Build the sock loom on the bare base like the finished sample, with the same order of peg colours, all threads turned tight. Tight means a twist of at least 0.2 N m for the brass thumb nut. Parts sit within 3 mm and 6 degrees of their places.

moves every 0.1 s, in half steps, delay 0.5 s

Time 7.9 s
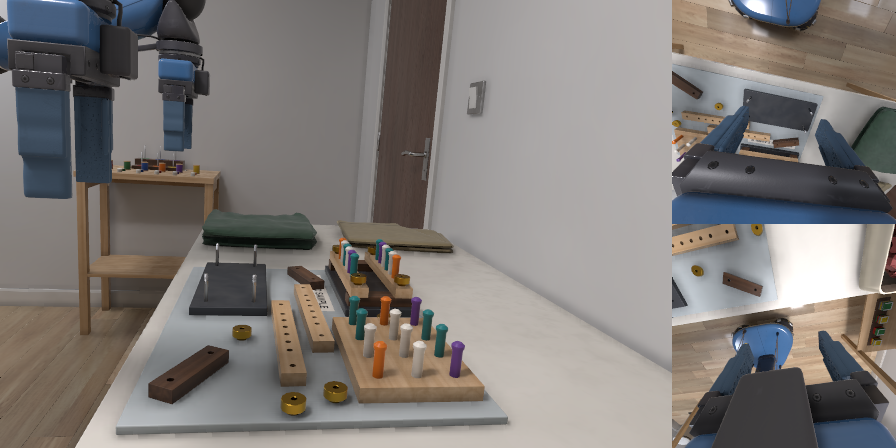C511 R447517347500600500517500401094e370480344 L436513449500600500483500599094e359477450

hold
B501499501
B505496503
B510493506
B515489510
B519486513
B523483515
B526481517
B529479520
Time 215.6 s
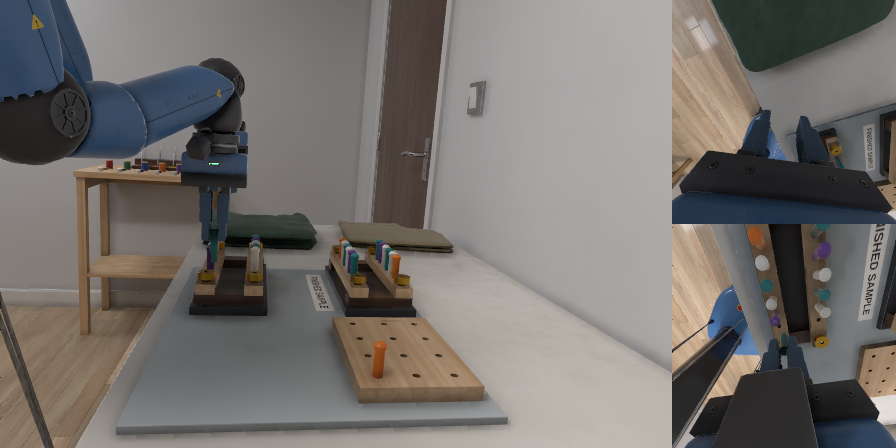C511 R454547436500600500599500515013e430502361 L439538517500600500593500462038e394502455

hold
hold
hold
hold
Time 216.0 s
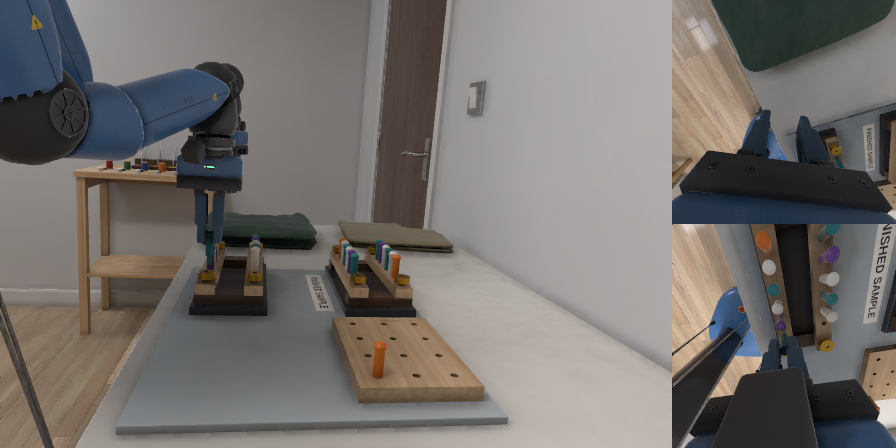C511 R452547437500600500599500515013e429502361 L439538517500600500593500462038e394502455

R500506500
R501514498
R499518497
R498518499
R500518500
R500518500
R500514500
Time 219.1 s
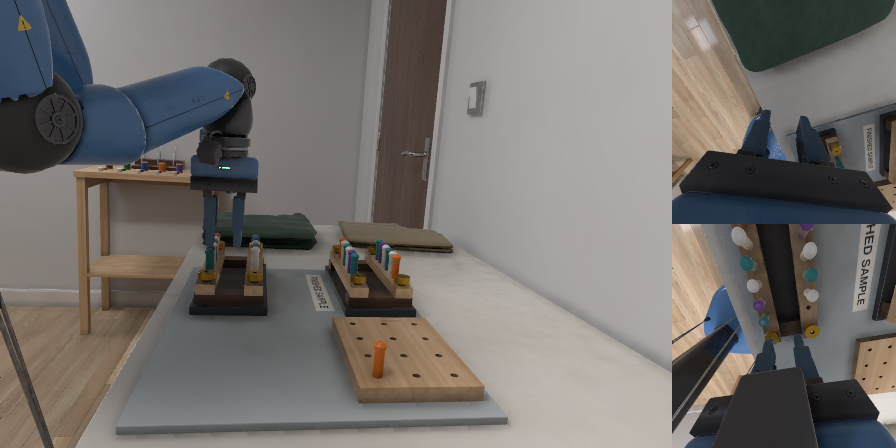C511 R464547425500600500599500515028e431504354 L439538517500600500593500462038e394502455

R586500414
R586500414
R586500414
R581500421
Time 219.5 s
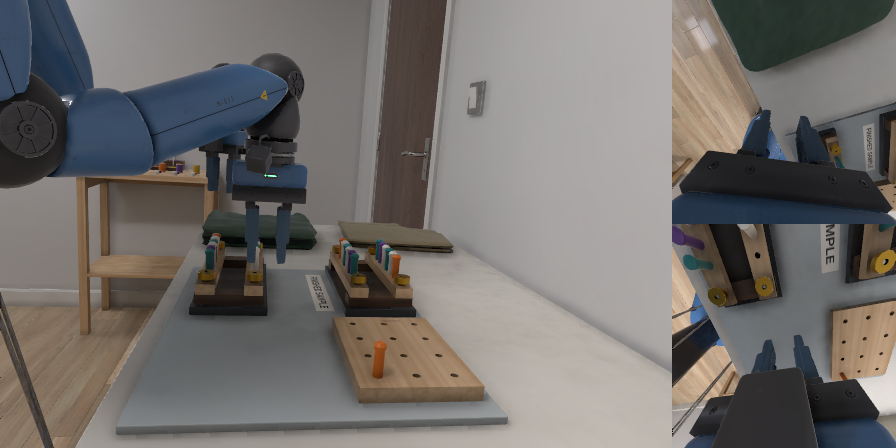C511 R483547406500600501599500515028e433506346 L439538517500600500593500462038e394502455

R572500432
R554510446
R536526464
R521542480
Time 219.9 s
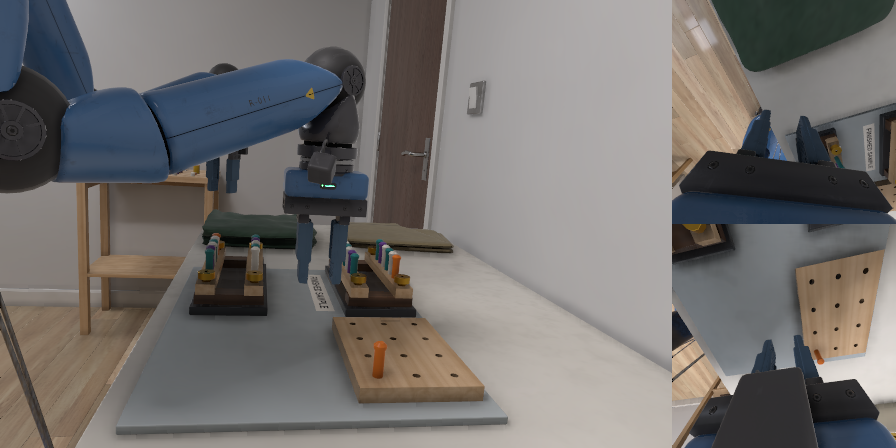C511 R501547387499600501599500515028e438506342 L439538517500600500593500462038e394502455

R510556492
R502554497
R500538500
R500520500
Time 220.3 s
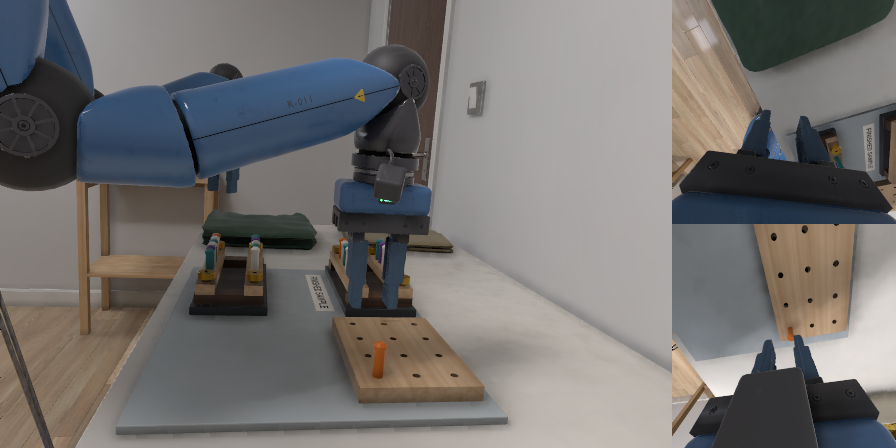C511 R513549376500600500599500515028e442505341 L440538517500600500593500462038e394502455

R500508500
R500504500
hold
hold
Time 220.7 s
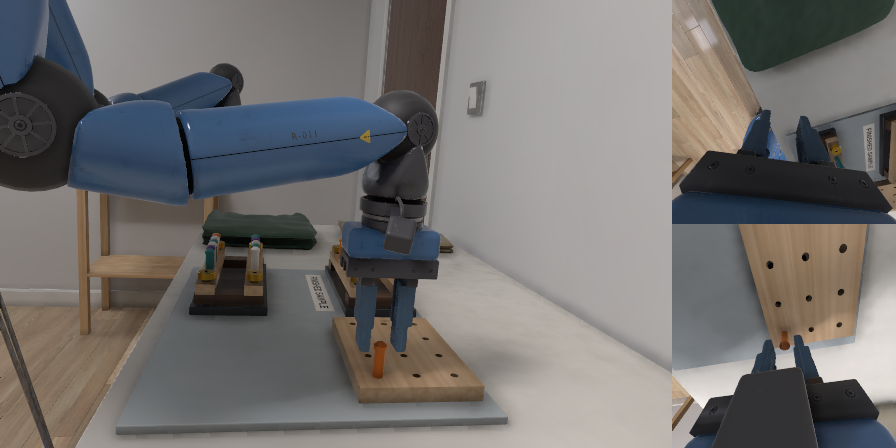C511 R515560374500600500599500515028e443505340 L439538517500600500593500462038e394502455

hold
R500498500500500500471
hold
hold
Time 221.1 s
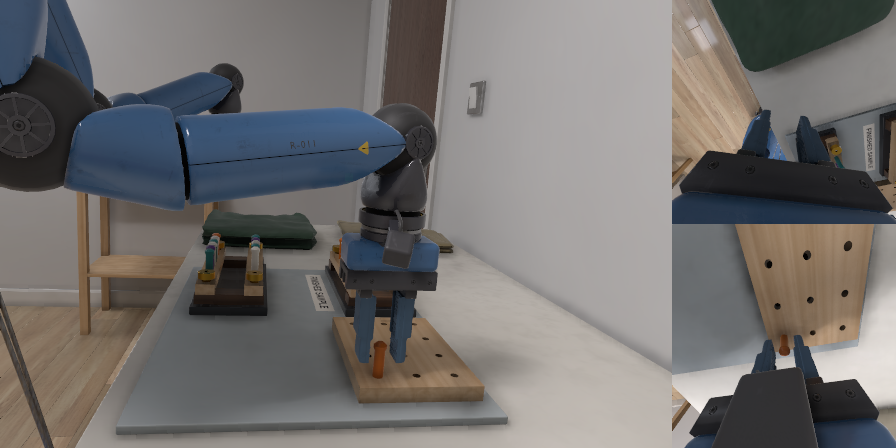C511 R515562374500600500599500515028e443505340 L439538517500600500593500462038e394502455

hold
hold
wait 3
R498496499
R497490501
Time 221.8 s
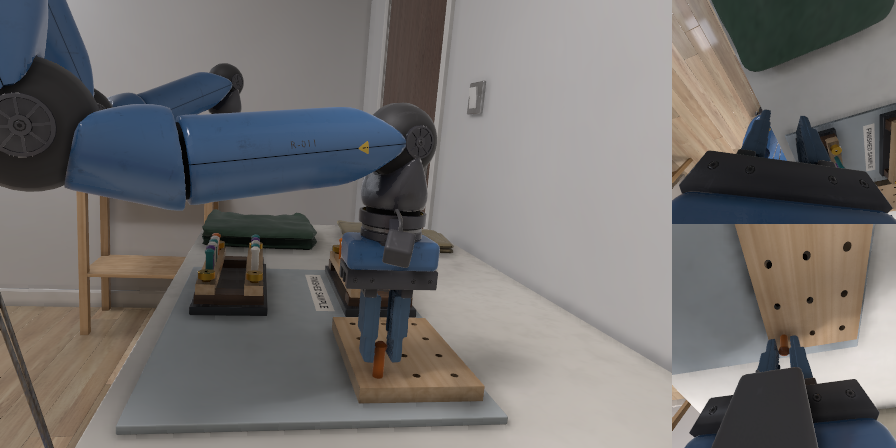C511 R515562374500600500599500515014e443505340 L439538517500600500593500462038e394502455

R499480502
R499468502
R492460514
R476456535
R459456559
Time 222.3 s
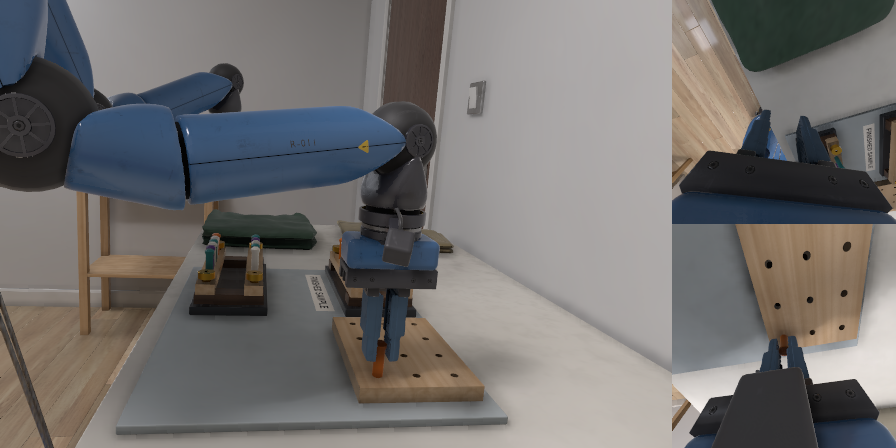C511 R515561374500600500599500515013e442505340 L439538517500600500593500462038e394502455

R440458583
R430466598
R428474601
R427484603
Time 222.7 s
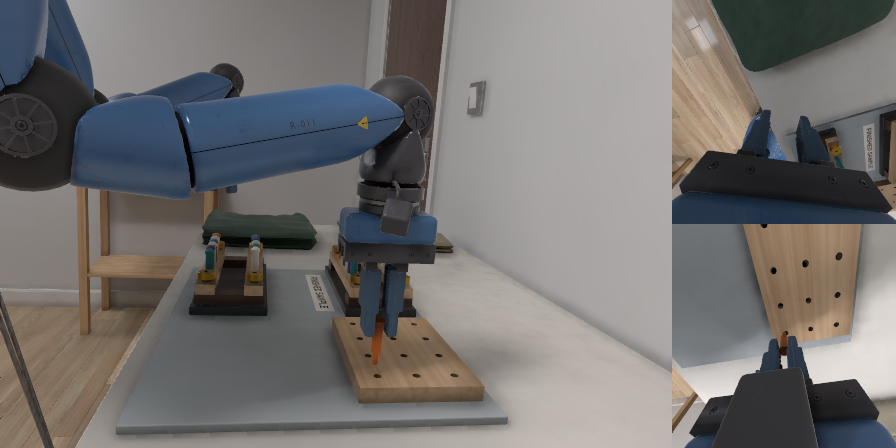C511 R514554376500600500599500515013e442505341 L439538517500600500593500462038e394502455

R427492603
R429496604
R429498604
R432500599
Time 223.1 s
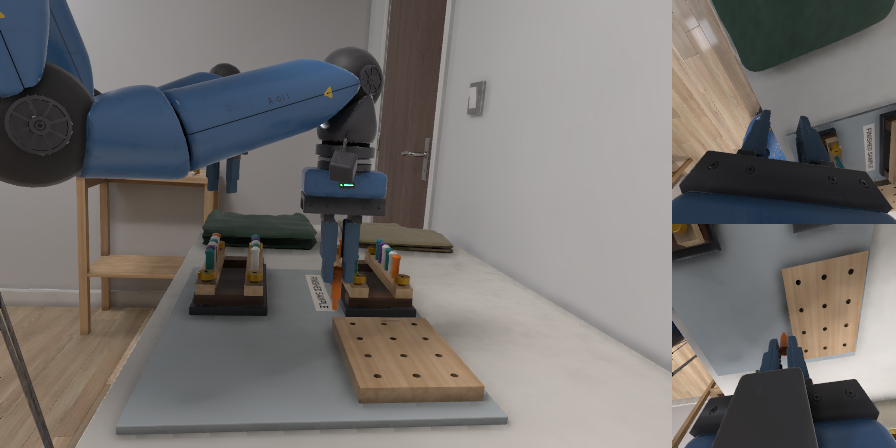C511 R499545398501600499599499515013e440504347 L439538517500600500593500462038e394502455

R436500592
R448506574
R464516551
R480520528
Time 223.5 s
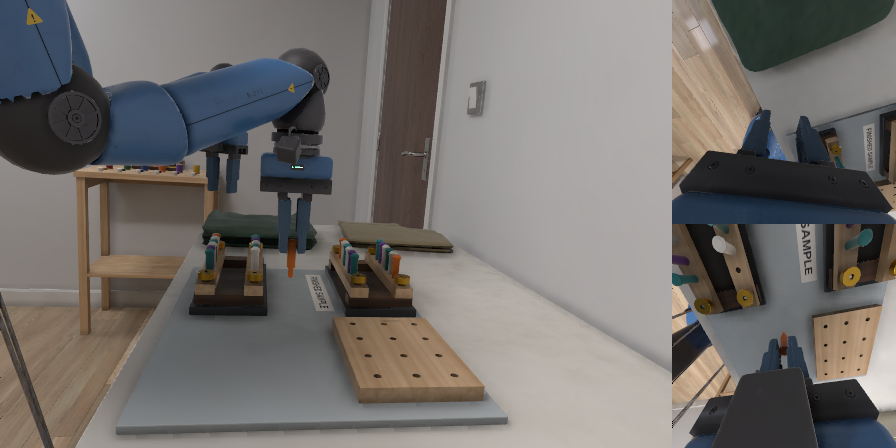C511 R483544421500600499599500515013e438502357 L439538517500600500593500462038e394502455

R492514514
R497506505
R500502500
hold
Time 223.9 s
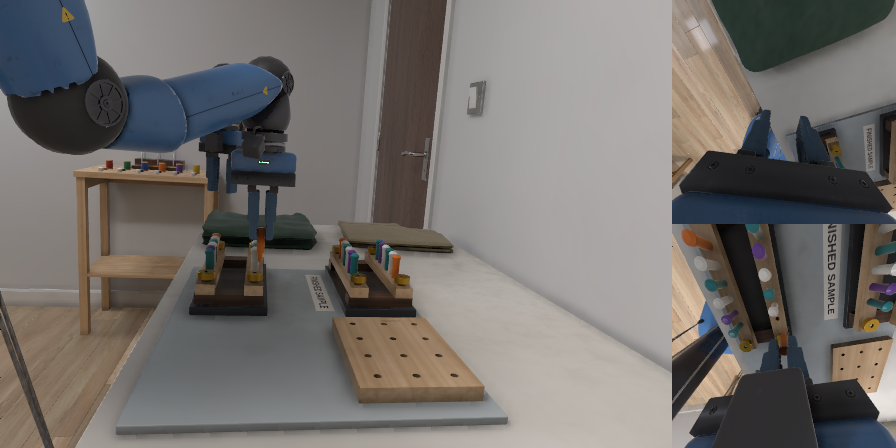C511 R472545436500600499599500515013e437499365 L439538517500600500593500462038e394502455

hold
hold
hold
hold
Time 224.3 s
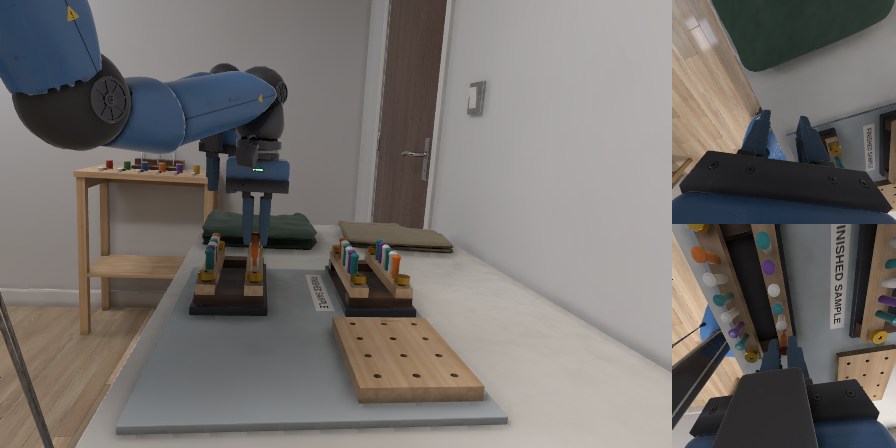C511 R470548439500600500599500515013e437498367 L439538517500600500593500462038e394502455

hold
R500506500
R500514500
R500518500
R500518500
R500516500
R500516500
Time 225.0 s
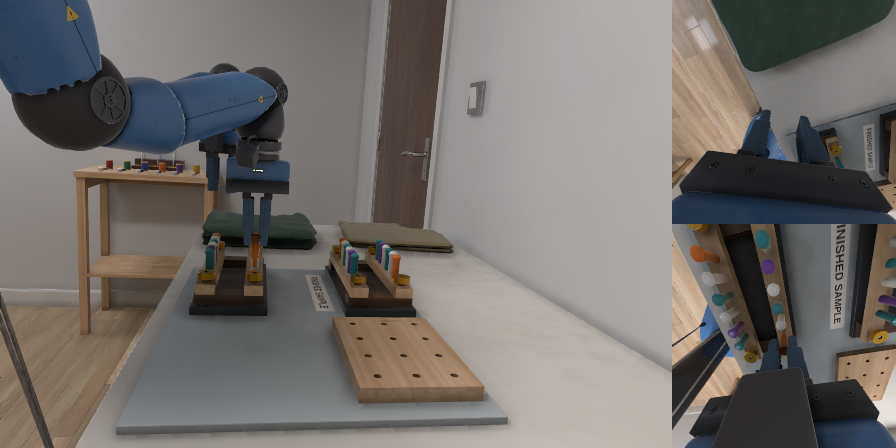C511 R470548439500600500599500515013e437498367 L439538517500600500593500462038e394502455

R500514500
R500510500
hold
hold
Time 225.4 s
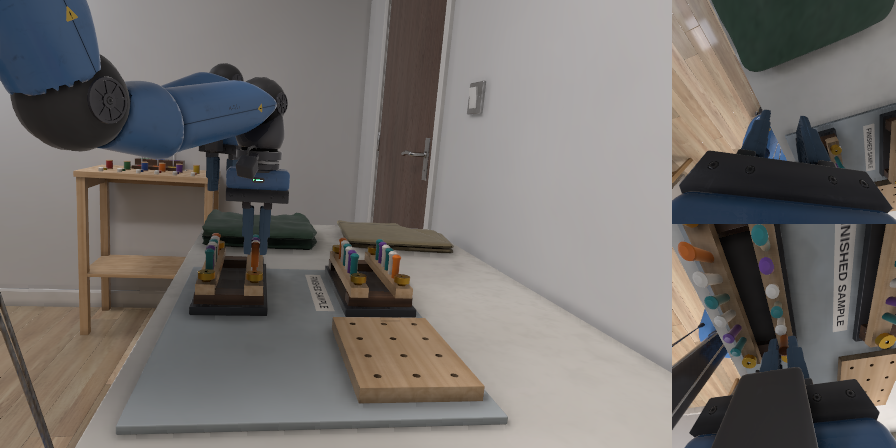C511 R470552439500600500599500515013e437499367 L439538517500600500593500462038e394502455

R498500499
hold
R500500500500500500517
hold
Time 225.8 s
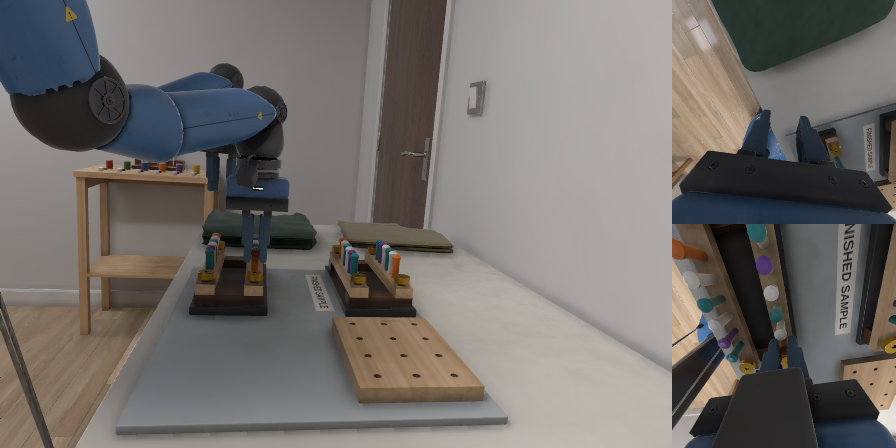C511 R470555439500600500599500515013e437499367 L439538517500600500593500462038e394502455

hold
hold
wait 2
R500498500
R500490500
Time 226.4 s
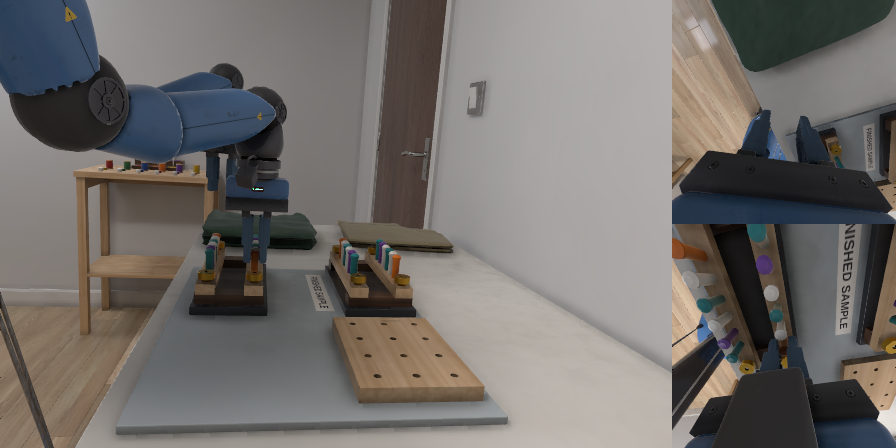C511 R470555439500600500599500515013e437499367 L439538517500600500593500462038e394502455

R500480500
R500466500
R507454497
R533446485
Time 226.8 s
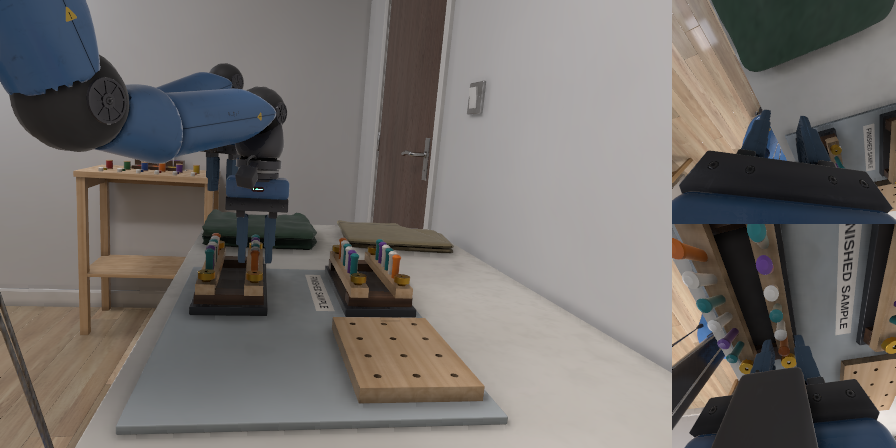C511 R470555439500600500599500515030e437499367 L439538517500600500593500462038e394502455

R560444471
R567448468
R557456472
R537470483
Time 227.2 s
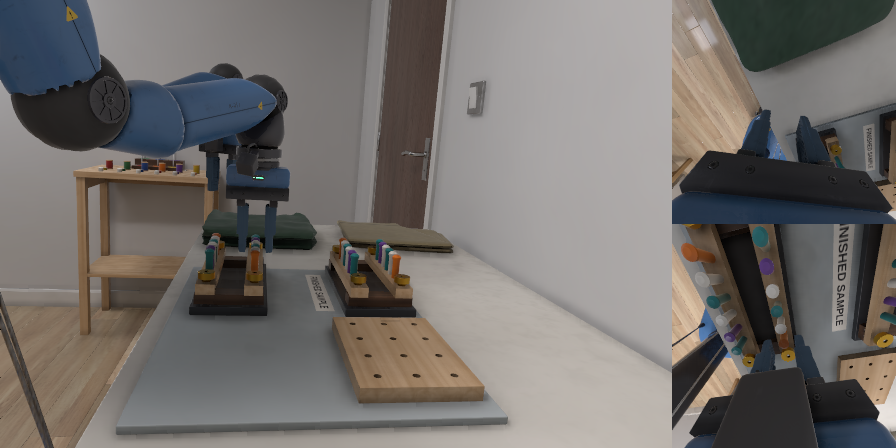C511 R471548439500600500599500515030e437498367 L439538517500600500593500462038e394502455

R516484493
R504494498
R500498500
hold
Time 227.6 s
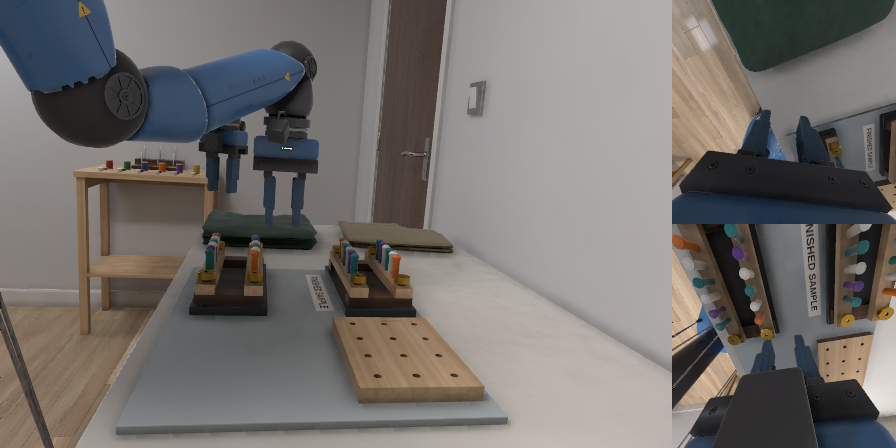C511 R483537433500600500599500514030e441497367 L439538517500600500593500462038e394502455

hold
hold
hold
hold
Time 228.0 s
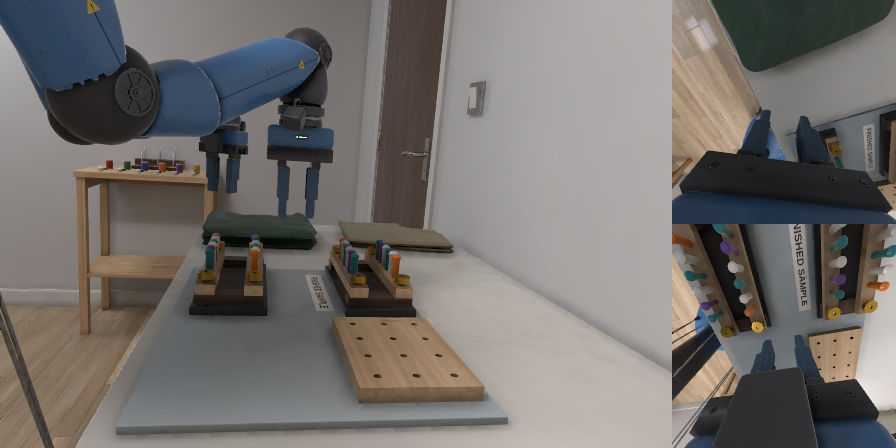C511 R486534432500600500599500515030e444497367 L439538517500600500593500462038e394502455

hold
hold
hold
hold
hold
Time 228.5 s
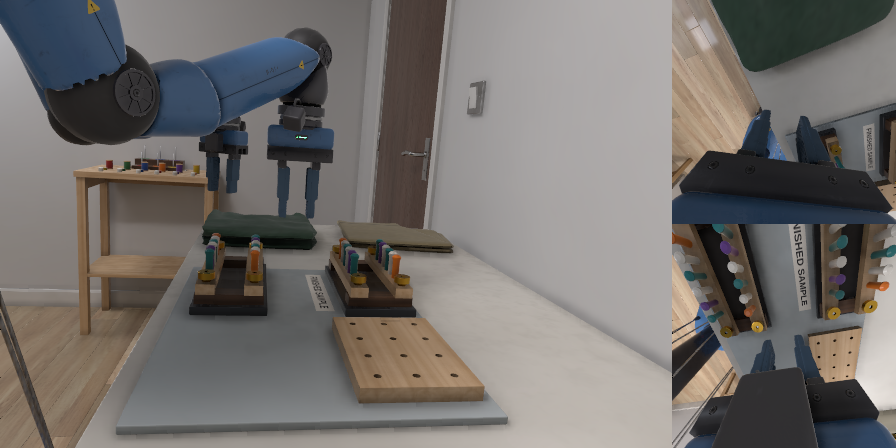C511 R486534432500600500599500515030e444497367 L439538517500600500593500462038e394502455

hold
hold
hold
hold
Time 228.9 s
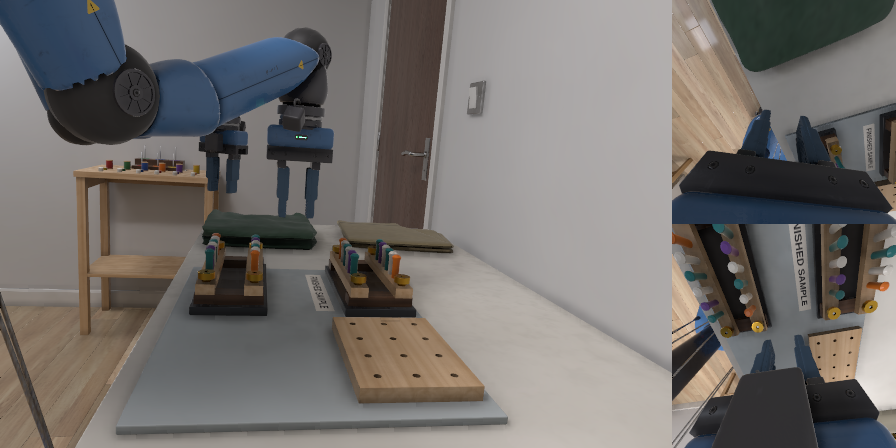C511 R486534432500600500599500515030e444497367 L439538517500600500593500462038e394502455

hold
